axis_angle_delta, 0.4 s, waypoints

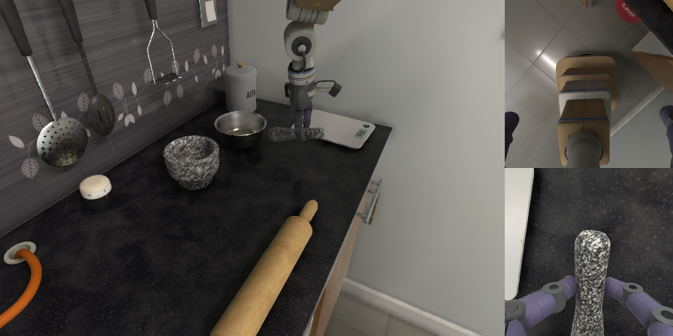R 255 -612 989, -17 -8 -98, 60 78 -17, 20, tips 0 -17 145, 0 19 146. L 283 -31 1226, 0 0 -100, 0 -100 0, 126, tips 0 75 146, 0 -74 147. Camera 565 38 1381, -21 -79 -58, -96 26 -1

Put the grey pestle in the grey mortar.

right position: 2.9 0.4 3.7; rotation: 0.01 0.36 0.93 17.7; gripper: 0.5; thumb: 0.0 2.6 -1.3; index: 0.0 -4.0 -2.3
left rotation: -0.77 -0.64 0.00 0.1
